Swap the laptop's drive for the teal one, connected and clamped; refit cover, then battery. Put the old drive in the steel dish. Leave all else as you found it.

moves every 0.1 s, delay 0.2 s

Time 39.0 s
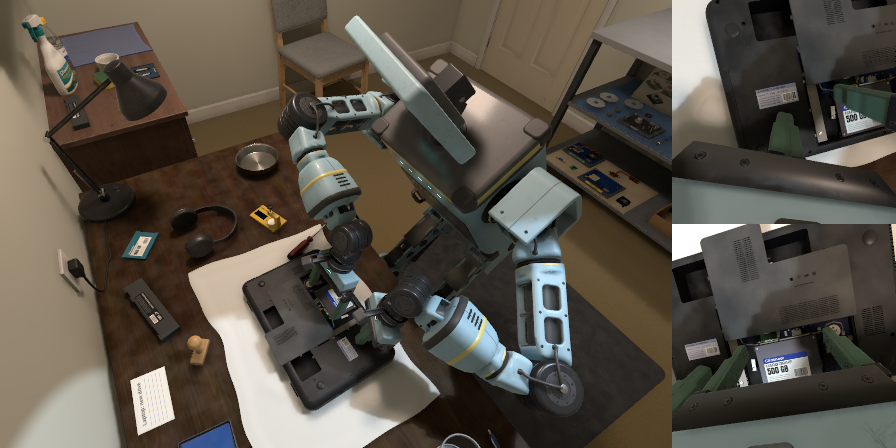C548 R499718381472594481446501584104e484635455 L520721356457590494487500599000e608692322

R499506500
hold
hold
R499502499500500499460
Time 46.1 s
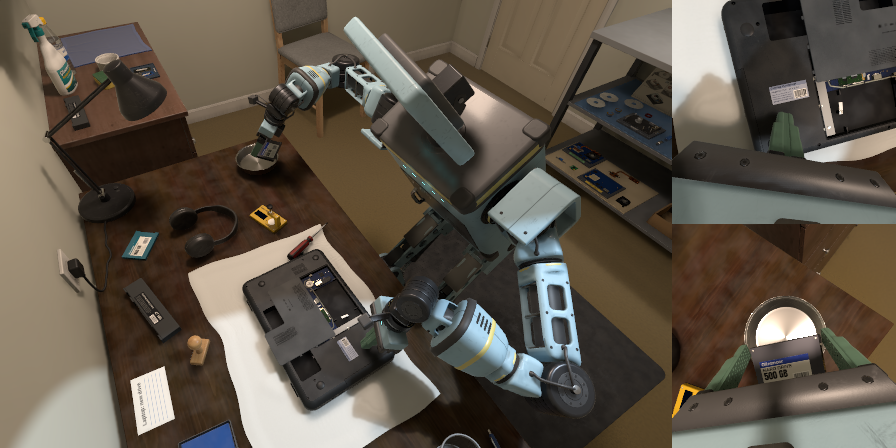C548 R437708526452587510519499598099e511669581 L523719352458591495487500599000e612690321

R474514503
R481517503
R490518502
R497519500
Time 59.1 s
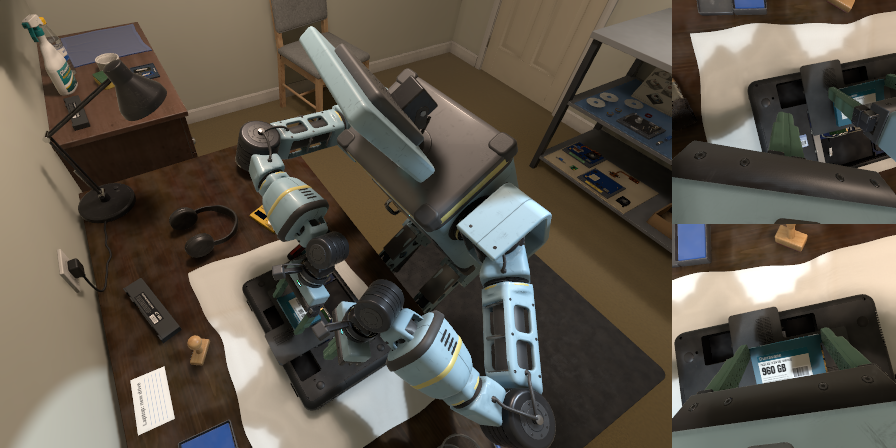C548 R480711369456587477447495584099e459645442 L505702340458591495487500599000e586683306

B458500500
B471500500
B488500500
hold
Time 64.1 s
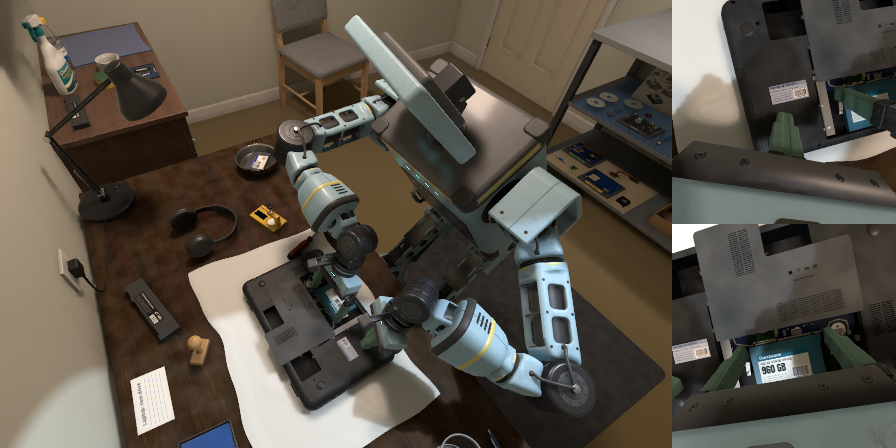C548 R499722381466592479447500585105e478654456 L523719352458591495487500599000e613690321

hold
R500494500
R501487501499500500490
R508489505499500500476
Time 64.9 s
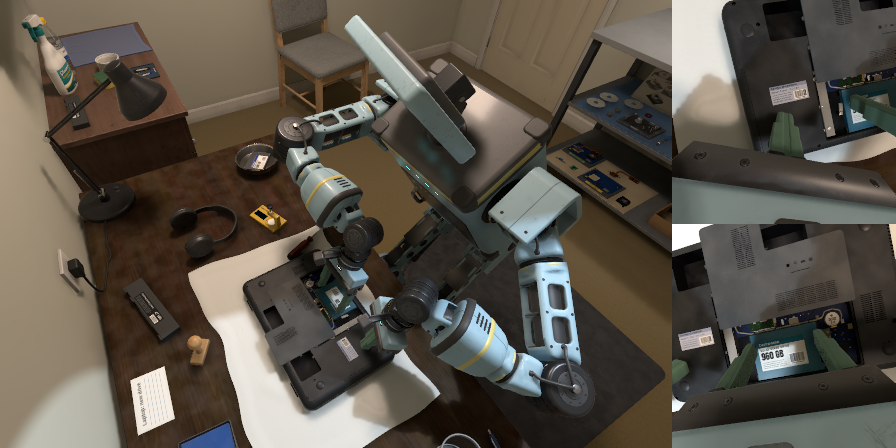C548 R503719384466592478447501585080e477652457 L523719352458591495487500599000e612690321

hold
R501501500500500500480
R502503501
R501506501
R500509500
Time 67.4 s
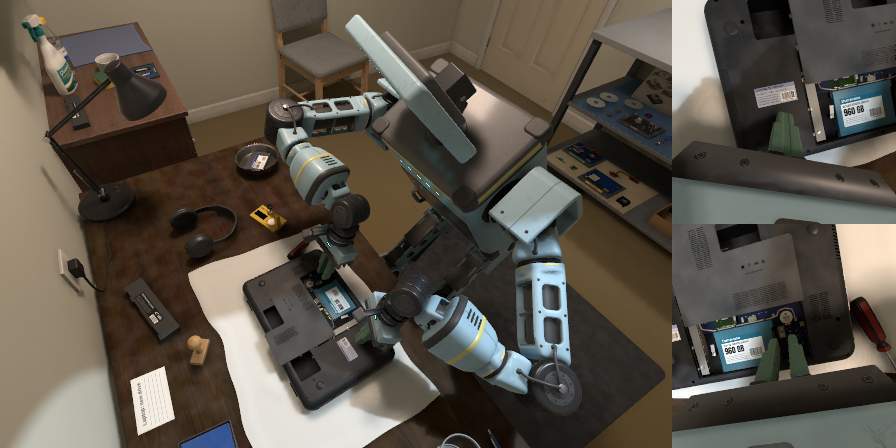C548 R497716399471594482447500585014e470648471 L520721356457590494487500599000e608693322

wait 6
R499501498
hold
hold
hold
R498509499500500499500
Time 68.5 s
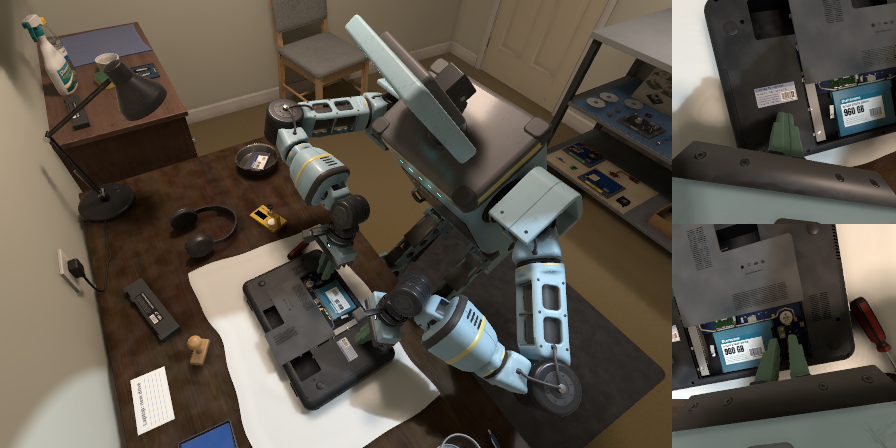C548 R497716399471594482447500585014e470649471 L520721356457590494487500599000e608693322

R498516498
R498515498 L499511500
R500510498
R501506497
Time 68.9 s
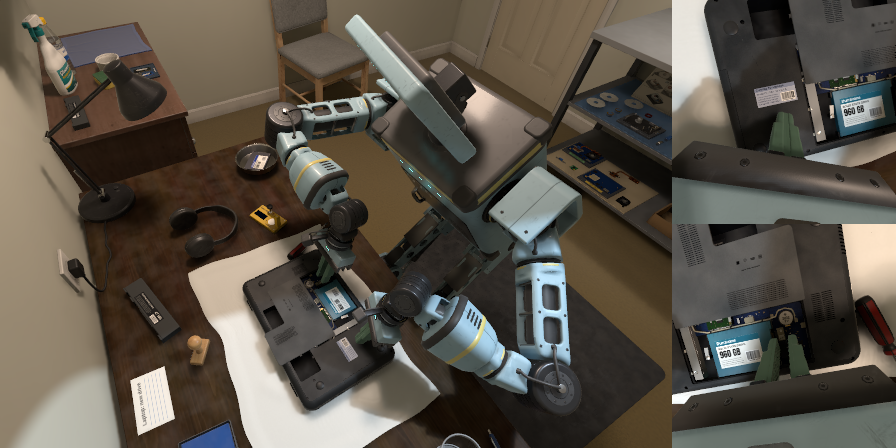C548 R497720399471594482447500585014e470651471 L520721356457590494487500599000e608693322

R502502495
R503503493
R503503492
R503503493
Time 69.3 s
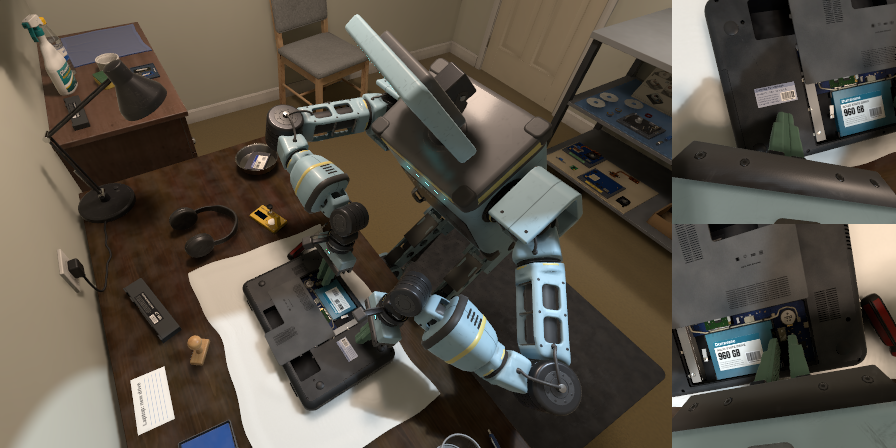C548 R497722398471594482447500585014e470652469 L520721356457590494487501599000e608693322

R503503493
hold
hold
R502503496499499499500
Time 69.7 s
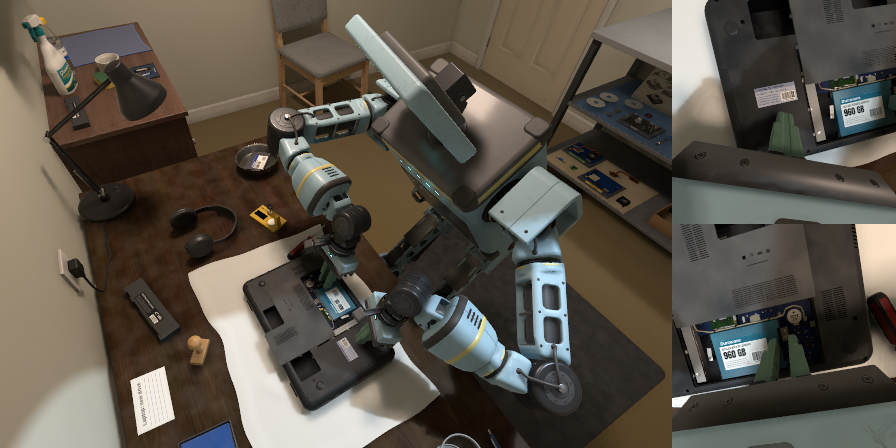C548 R498722396471594483447499585014e471653467 L520721356457590494487501599000e608693322

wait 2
R500500499
R498496502
R496484505502499497500e496488511
R493471510504498494503e496481515
R490471517507496491500e492486522
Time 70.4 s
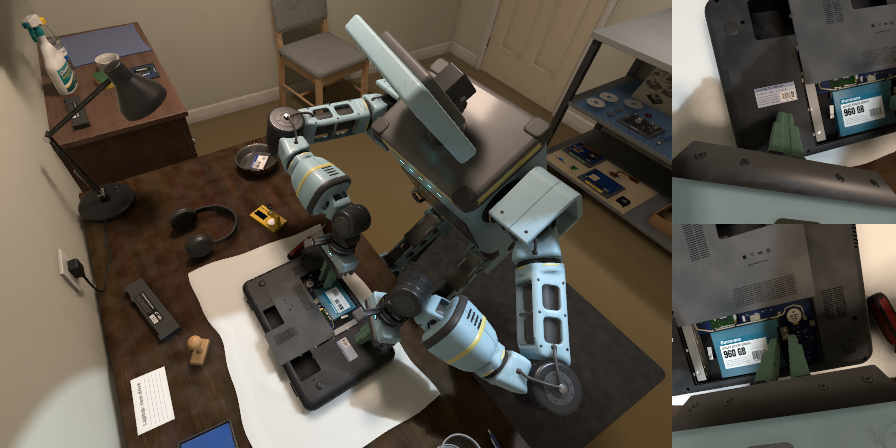C548 R498721396471594482446500584014e471652468 L520721356457590494487500599000e608693322

R487478524511495488506e492493525 Le501504501
R487487524512494486500
R489493521512494486507
R490498522512494486500
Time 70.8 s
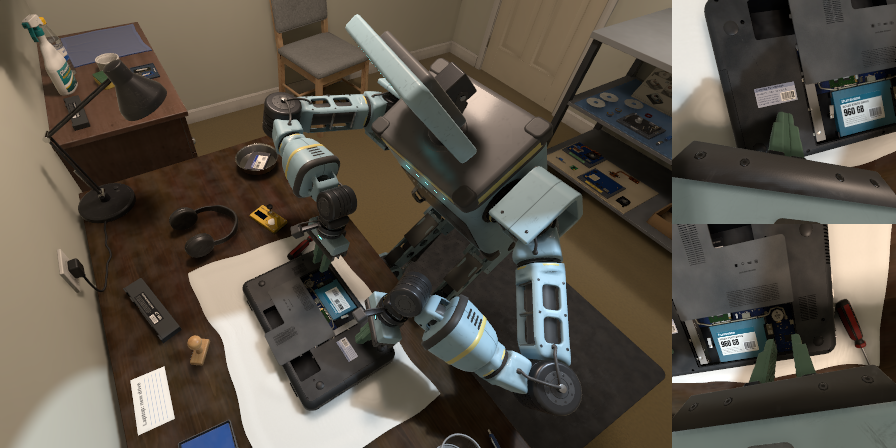C548 R495709404484598491442498581023e468646477 L520721356457590494487500599000e608693322

R489499523512494487506
R488499524512495487500
R488498524512495486506
R488497524512494486500
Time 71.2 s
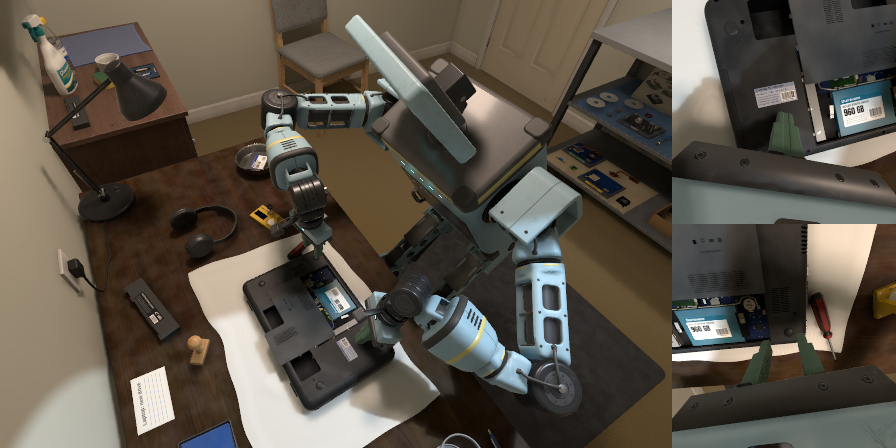C548 R490707414505600508434497575036e465649483 L520721356457590494487500599000e608693322

R488498524512494487506
R488498523511495488500
R489498520510495489500e500498501
R492498513507497492500e501492498
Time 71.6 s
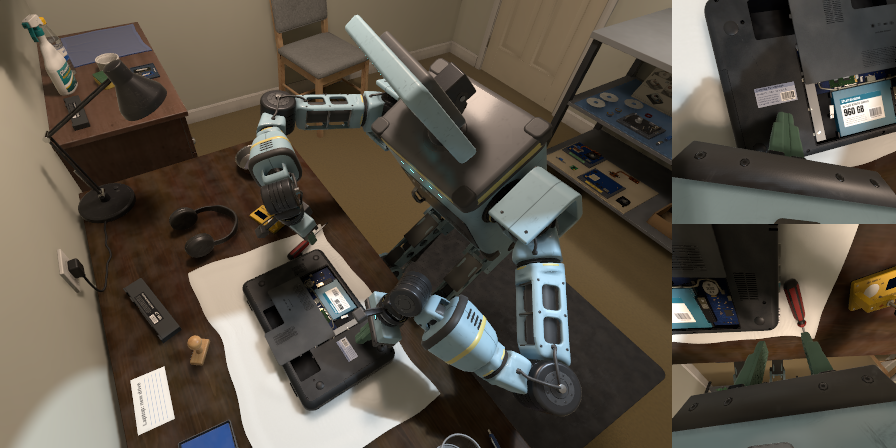C548 R485706425523593527427498569048e464652487 L520721356457590494487500599000e608693322

R496499505503499497500e501492498
Re501493498
R499501500501500500500
Re501494498
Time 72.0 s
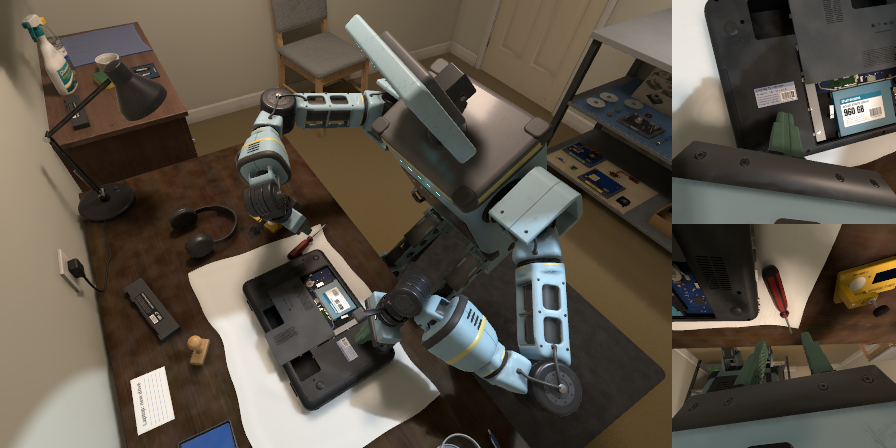C548 R482705431532587538424500565048e464650487 L520721356457590494487500599000e608693322

R499501499
hold
hold
R500520502498497498497
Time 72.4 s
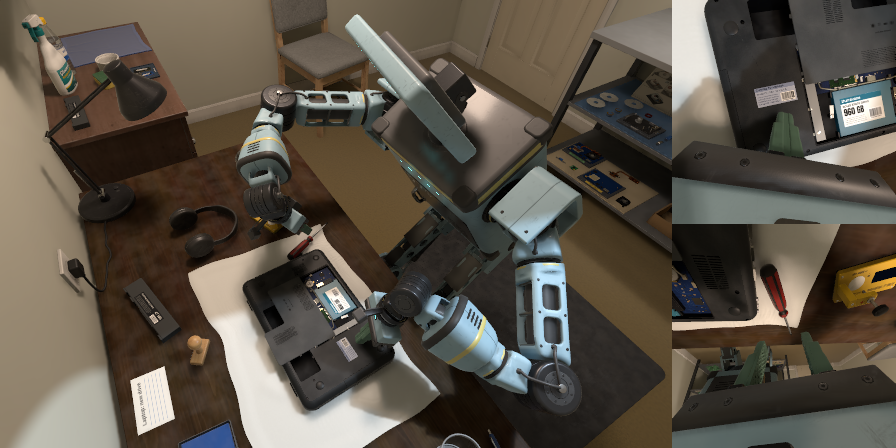C548 R482705432532587538424500565048e465648487 L520721356457590494487500599000e608693322

R501539504497494497500e497519503
R501545504498495497500e498520499
R500540501
R499530499500500500500
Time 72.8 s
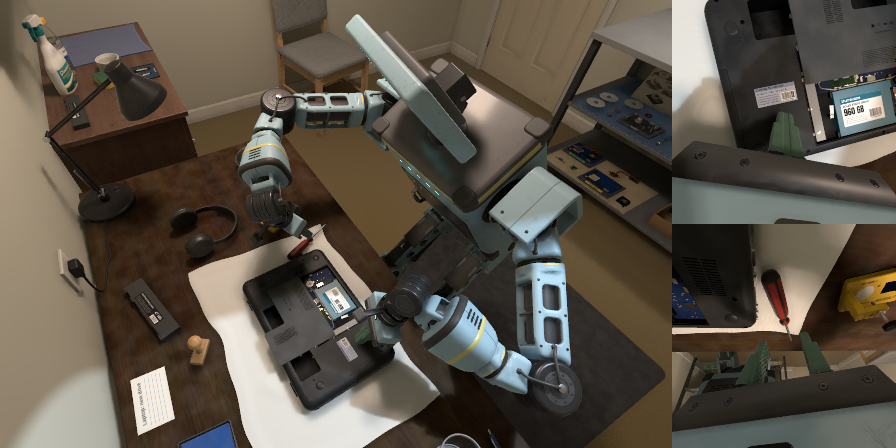C548 R482713432533587538421503561045e464652488 L520721356457590494487500599000e608693322

R499521499500500500488
R499513499501500502500
R499508500502500503500
R499504500502500502500
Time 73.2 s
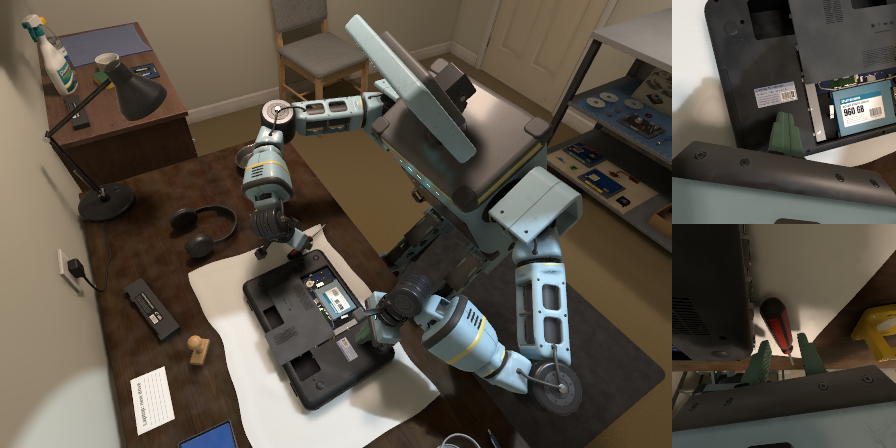C548 R482727433533587538420504560033e464659486 L520721356457590494487500599000e608693322

hold
hold
R500501499500500500490
R500501499500500500490
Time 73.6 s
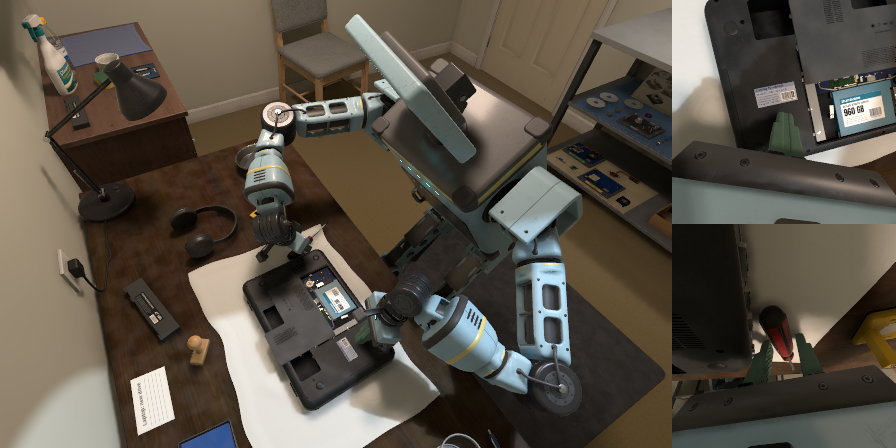C548 R482729433530587540420500560033e464660485 L520721356457590494487500599000e608693322

R499501499500500500490
R499500499500500500490
R499500499500500500490
R499501499500500500490
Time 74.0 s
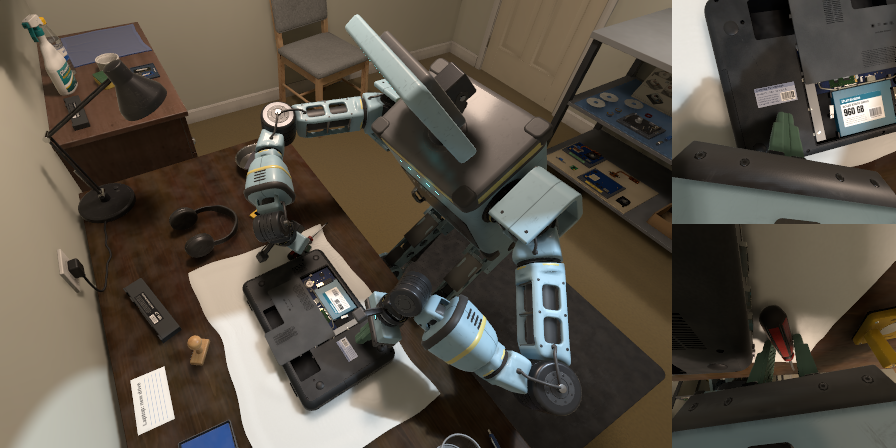C548 R482729433530587540420500560026e464660485 L520721356457590494487500599000e608693322

hold
hold
R500479498
R500459495
R503460486496497499500
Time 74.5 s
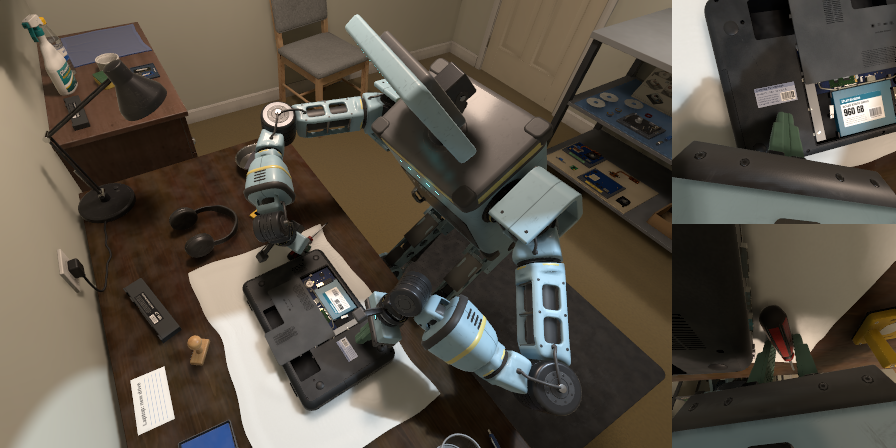C548 R482728433530587540420500560026e464660485 L520721356457590494487500599000e608693322

R507473479492493497500
R510481475489490496500
R512484475487489496500
R513486475486489496500
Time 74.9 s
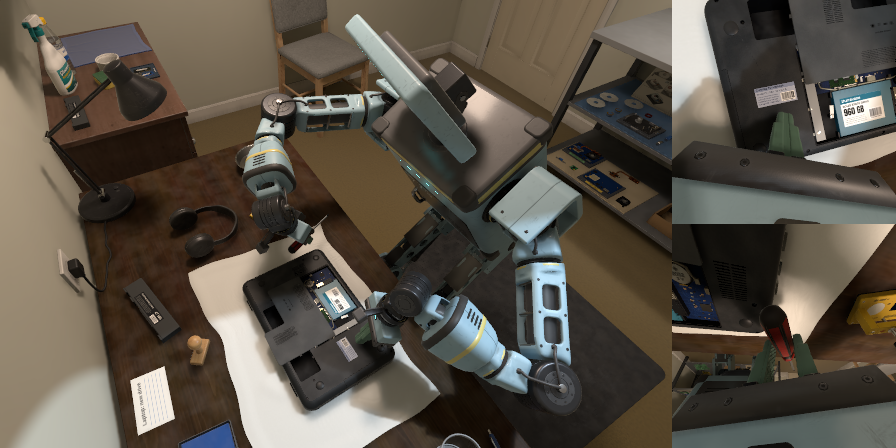C548 R485712426530589534416507554026e465653484 L520721356457590494487500599000e608693322

R512488474485489496500e502495494
R513489473486488495500
R513488474486488495500
R512488475486488496500
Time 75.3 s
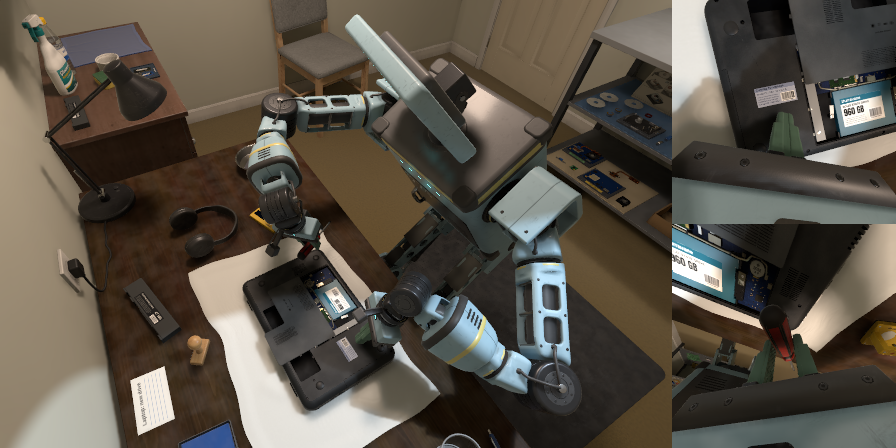C548 R491706416530593520409522535026e466651481 L520721356457590494487500599000e608693322

R512487476486489496500
R513487478486489496500
R512488479485488495500
R511488479485488495500
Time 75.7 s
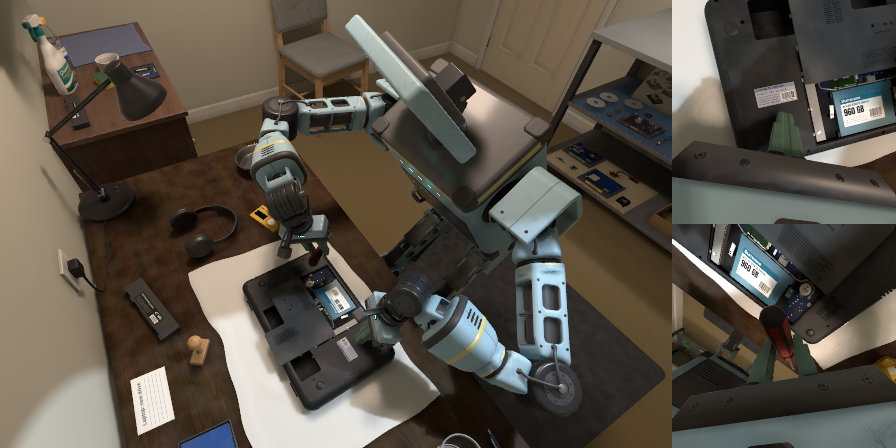C548 R497700405534594506406533513026e467651478 L520721356457590494487500599000e608693322

R511487480486489496500
R511488482486489496500
R511488483486488496500
R510488483486488495500
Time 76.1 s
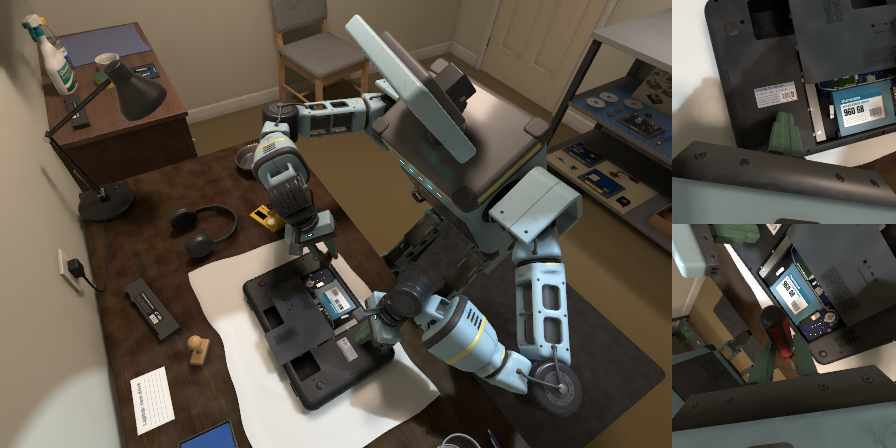C548 R502694397540591492409539488026e467653477 L520721356457590494487500599000e608693322

R509489484486488495500
R508489485486489496500
R508489486486489496500
R508490487486488496500
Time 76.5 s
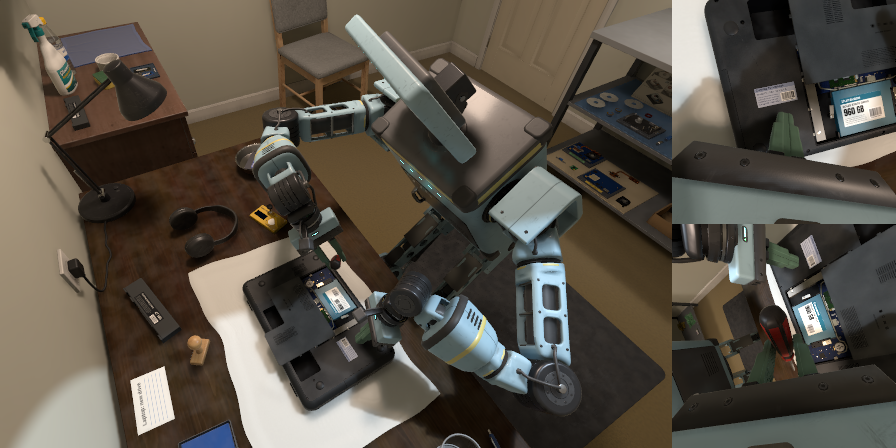C548 R507689390549585481416540463026e467656475 L520721356457590494487500599000e608693322

R507491488486488495500
R506491488486488495500
R505492488486489496500
R505492489486489496500
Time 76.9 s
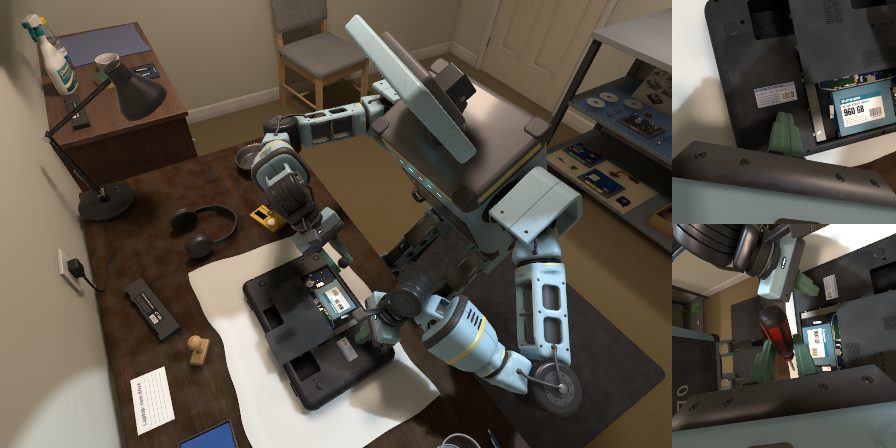C548 R511684385558577473427534440026e468661473 L520721356457590494487500599000e608693322

R505493490486488496500
R503494490486488495500
R502495490486488495500
R501496492486489496500e504511494
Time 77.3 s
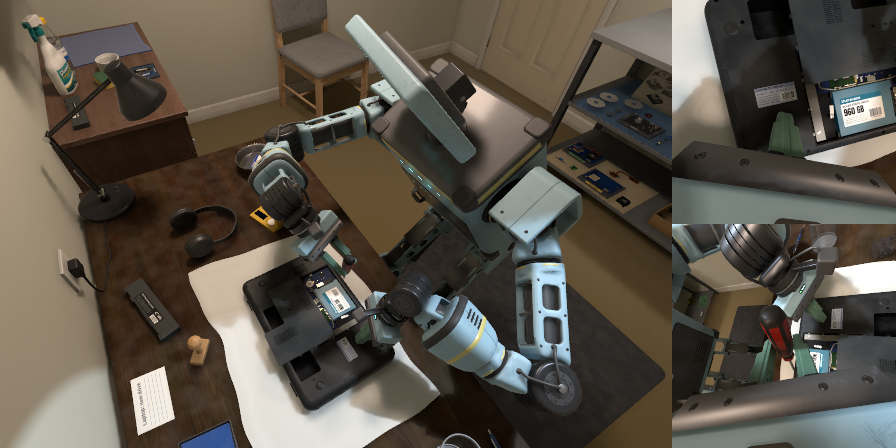C548 R514680380568567469442523422026e469666471 L520721356457590494487500599000e608693322

R502498493486489496500e504511495
R500501496486488496500
R499505497487489496500
R499511494492494497500
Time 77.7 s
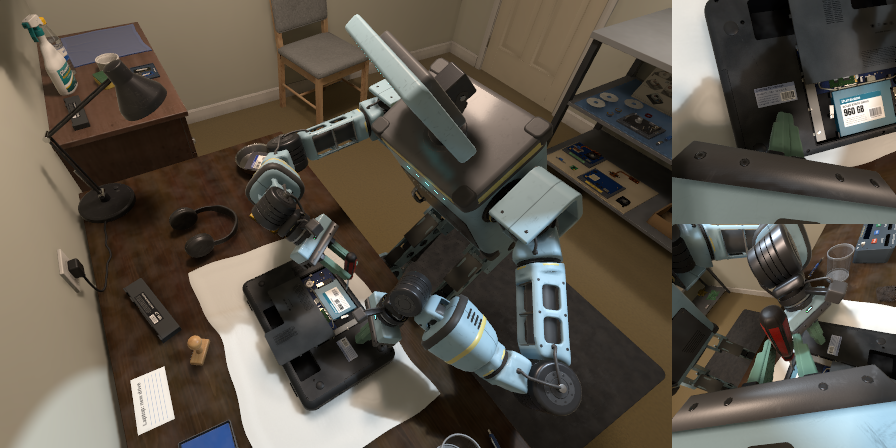C548 R515679377577555469458508410026e471672468 L520721356457590494487500599000e608693322

R500517492
R500521493
R500523497
R499516499500500500500
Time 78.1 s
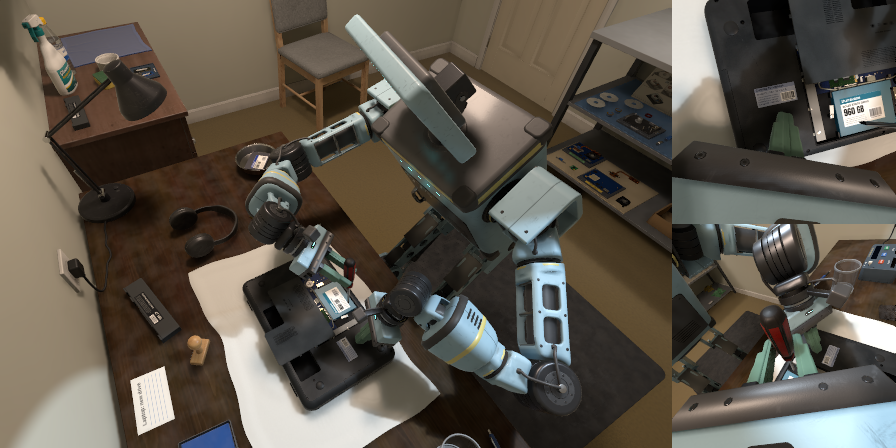C548 R515684375581550470465500406026e473678466 L520721356457590494487500599000e608693322

R499507499
R499502499
hold
hold
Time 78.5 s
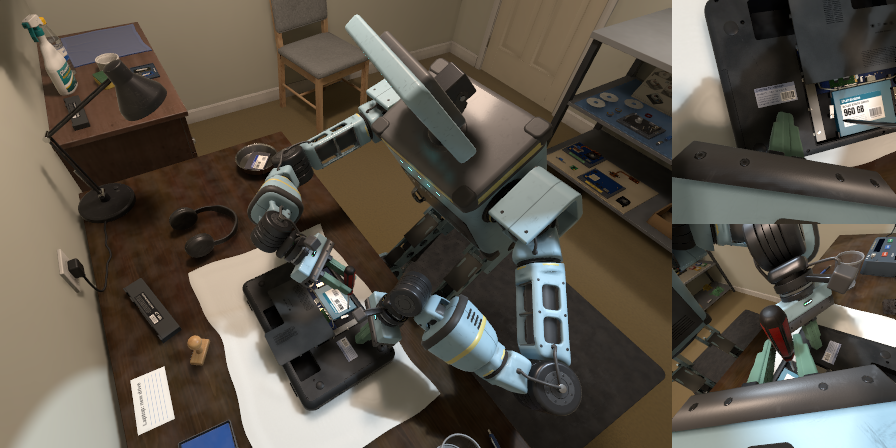C548 R515690375581550470465500406026e474681466 L520721356457590494487500599000e608693322

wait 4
R499501491500499501500
R499502484
R499503488
R498505498
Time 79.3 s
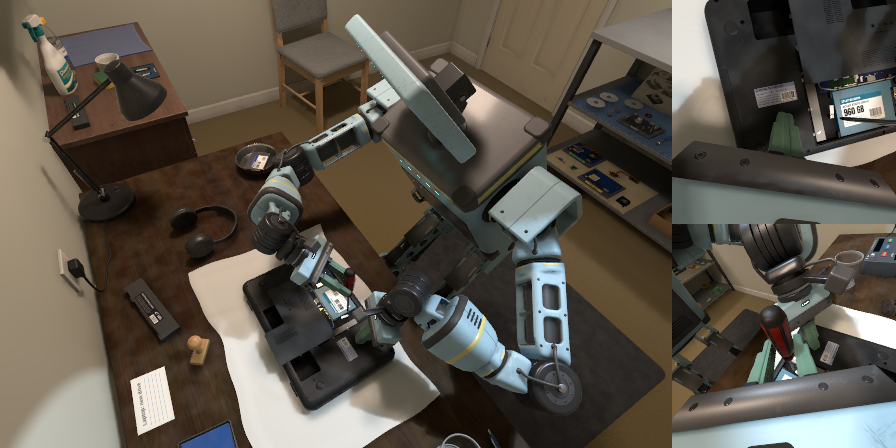C548 R515690373581550471466500406026e475681465 L520721356457590494487500599000e608693322

R498506503
R499506503
R499505502
R498504502
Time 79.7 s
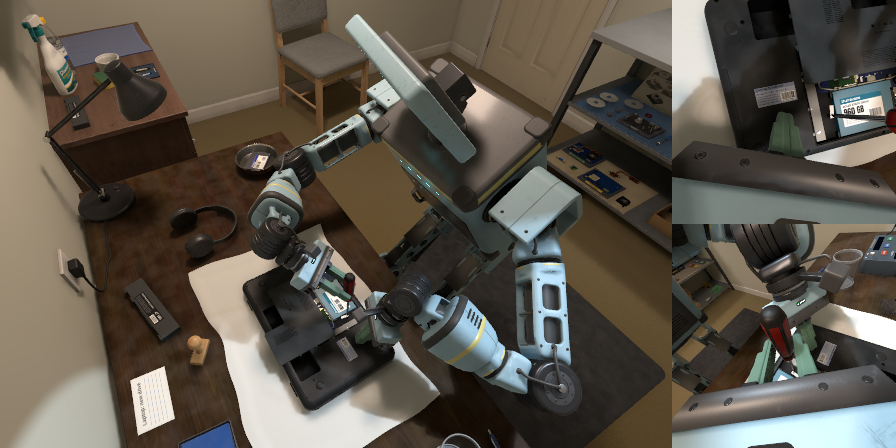C548 R515692372581550471466500406026e476681463 L520721356457590494487500599000e608693322

R498505503
R499505502
R499506500
R499508498501501501500
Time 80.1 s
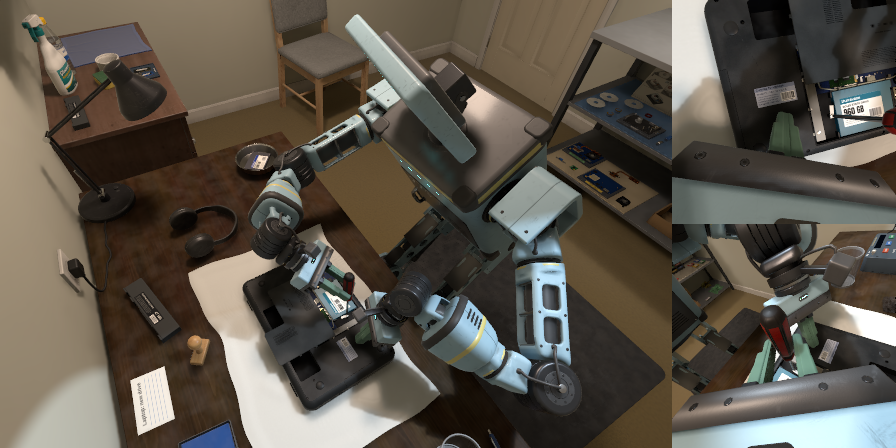C548 R514693373581550470466499406026e476682464 L520721356457590494487500599000e608693322

R499510498501507501500
R499509498501515501500
R499509498501518501500
R499509498501518501500
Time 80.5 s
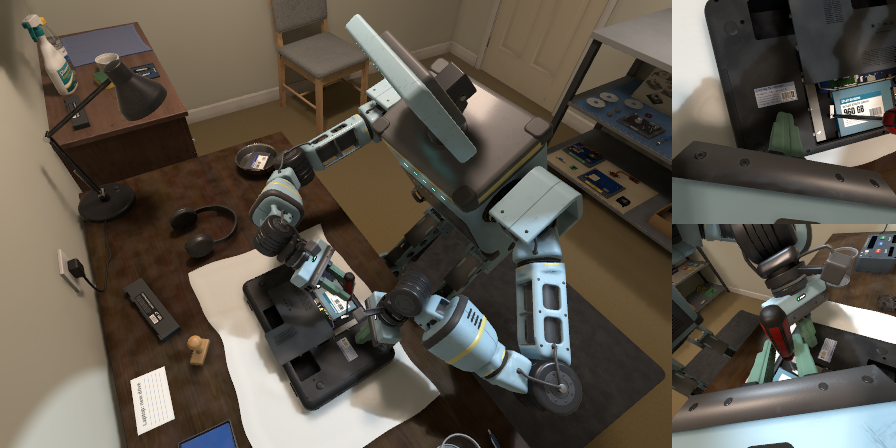C548 R514693373579550464459499409026e475683466 L520721356457590494487500599000e608693322

R499510498502519501500
R499510499502519500500
R499510499502518500500e492495520
R499510499502518501500
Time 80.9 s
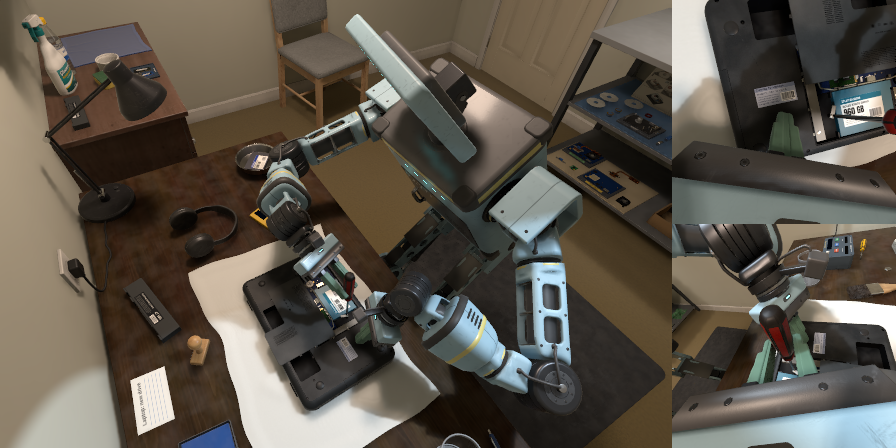C548 R514693373566550443435499424026e471685477 L520721356457590494487500599000e608693322

R499510499502518501500
R499510499503518500500
R498510499503518500500
R499510500503518500500
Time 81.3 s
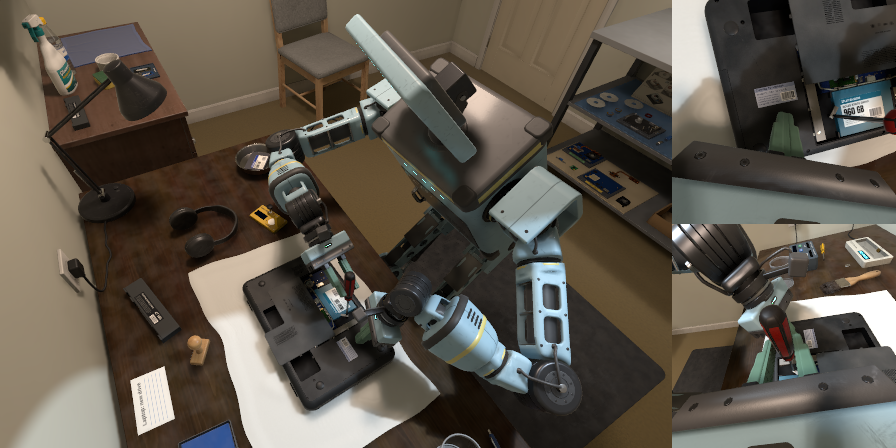C548 R514693372548549427417498444026e467682485 L520721356457590494487500599000e608693322

R499510500503519500500
R499509500503518499500
R498509499503511499500e502504496
hold
